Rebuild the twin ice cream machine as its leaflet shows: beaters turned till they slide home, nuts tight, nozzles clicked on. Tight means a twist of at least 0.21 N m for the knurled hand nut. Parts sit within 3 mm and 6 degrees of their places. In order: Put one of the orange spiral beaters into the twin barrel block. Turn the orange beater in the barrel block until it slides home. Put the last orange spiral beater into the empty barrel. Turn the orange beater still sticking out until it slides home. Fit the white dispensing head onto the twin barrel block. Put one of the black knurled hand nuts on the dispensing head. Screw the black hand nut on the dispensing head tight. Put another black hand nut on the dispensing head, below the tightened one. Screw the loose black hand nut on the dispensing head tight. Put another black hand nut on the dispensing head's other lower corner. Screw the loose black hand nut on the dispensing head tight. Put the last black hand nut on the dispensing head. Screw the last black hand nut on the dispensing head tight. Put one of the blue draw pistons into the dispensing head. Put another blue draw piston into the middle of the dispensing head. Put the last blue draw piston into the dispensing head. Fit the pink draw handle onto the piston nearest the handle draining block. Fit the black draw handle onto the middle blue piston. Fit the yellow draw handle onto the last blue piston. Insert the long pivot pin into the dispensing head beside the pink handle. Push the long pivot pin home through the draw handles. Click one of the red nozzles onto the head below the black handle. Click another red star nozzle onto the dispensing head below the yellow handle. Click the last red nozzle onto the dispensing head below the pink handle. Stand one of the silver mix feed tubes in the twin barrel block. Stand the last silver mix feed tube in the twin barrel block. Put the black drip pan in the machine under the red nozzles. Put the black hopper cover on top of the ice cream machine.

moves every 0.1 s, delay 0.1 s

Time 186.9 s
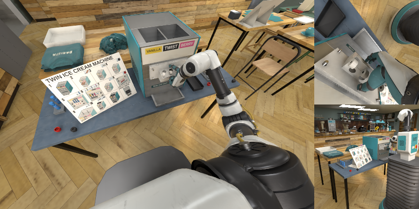C557 R522602373450534580518594471078t515500624i523593625m506594625r490539563l479539559e585600295 E480552

Rr500501507
Rr500501508
Rr500502508
R499500503
R500499503499501499500
R502497499
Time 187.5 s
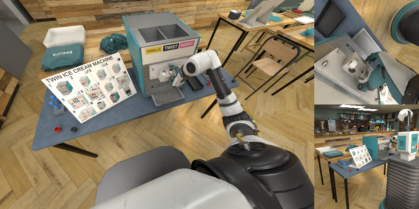C557 R522601372450534580518594471078t515500624i523593625m506594625r490541567l479539559e586599295 E480552

R505496494
R509494488500501499500
R511491480r500499500
R514487474r500500497
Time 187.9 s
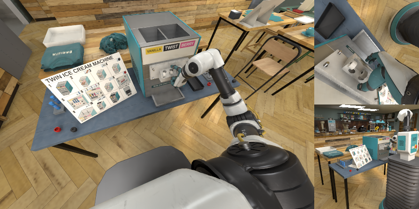C557 R526600369451535580519594470078t515500624i523593625m506594625r490541572l479539559e593594291 E480552

R515486472r500500496
R513488476
R508492483r500500498
R503495491r500499498
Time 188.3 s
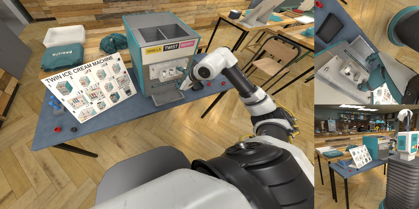C557 R531596360452535580519594470078t515500624i523593625m506594625r490541568l479539559e607577287 E480552

hold
hold
hold
hold
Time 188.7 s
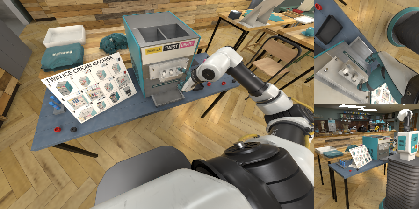C557 R532595358451535580519594470078t515500624i523593625m506594625r490540566l479539559e609574286 E480552

hold
hold
R498499500
hold
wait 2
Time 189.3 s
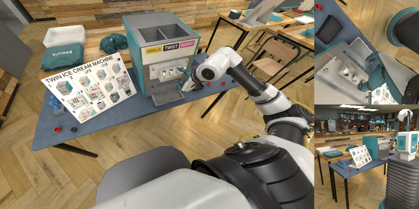C557 R532595358451535580519594470078t515500624i523593625m506594625r490540566l479539559e609575286 E480552

hold
Rt500498500i499502500m500493499
Rt500494500i496506500m499476490
Rt500491499i494509499m499457470
Rt500490499i493508499m500460457
Ri495506499m501478466
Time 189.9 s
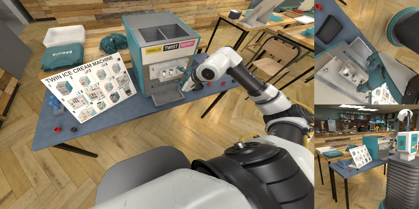C557 R532595358451535580519594470070t515491624i517603625m505550596r490540566l479539559e609575286 E480552

Rm501493483
Rm501498493
Rm500499494
hold
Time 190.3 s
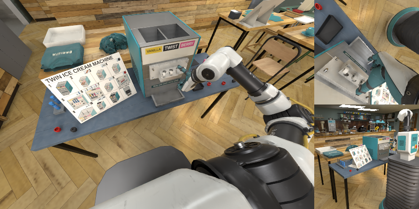C557 R532595358451535580519594470071t515488623i515604624m506543577r490540566l479539559e609575286 E480552

hold
hold
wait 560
R498491502497502505500t500515501i500489501
R499483505493505511500t500516501i500488501
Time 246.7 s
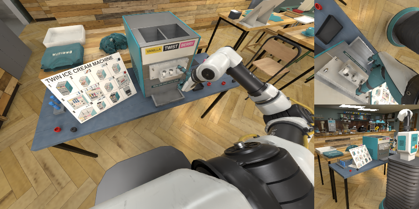C557 R531595358451535580516594469066t515491624i515601625m506543574r490540566l479539559e608575286 E480552

R500473510489507518500t500514500i500487500
R500466513486508523500t500512500i500489500
R500462516485509526500t500515500i500488500
R501463517486510528500t500513500i500488500
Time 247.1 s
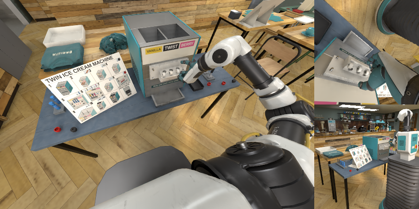C557 R532583363450536579486587452037t515511624i515584626m506543574r490540566l479539559e608572289 E480552

R503464519488510529500t500504500i500494500
R505465521490510529500t500502500i500495500
R506466523492511529500t500501500
R507468524492512530500t500503500
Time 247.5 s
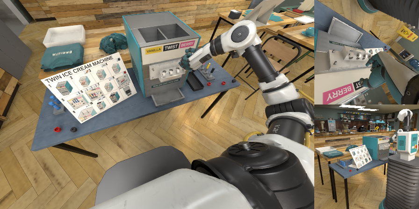C557 R534569371448528581448565444027t515517624i515576625m506543574r490540566l479539559e608570290 E480552

R509471525493512529500t500504499i500494499r500500499
R511473525494513529500t500499500i500499500
R513475525495514529500t500500501
R515477525494514529500t500499500
